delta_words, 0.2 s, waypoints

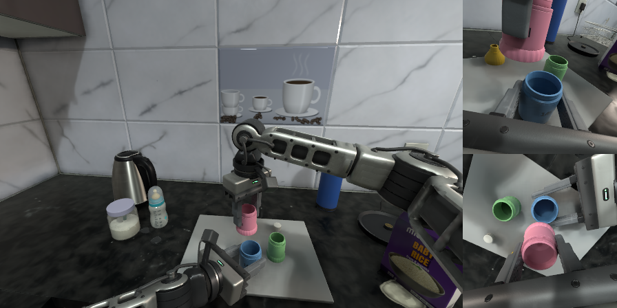R 38 313 402, 0 100 1, -79 0 -61, 47. L 48 399 363, 70 26 66, 68 0 -73, 52. Base. Camera 440, 0 35 94, 100 0 0

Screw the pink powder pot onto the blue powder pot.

R right 6 down 3 near 33 tipnear 1 ccw 20 close 10 L down 1 tipaway 0 close 10 B500500500
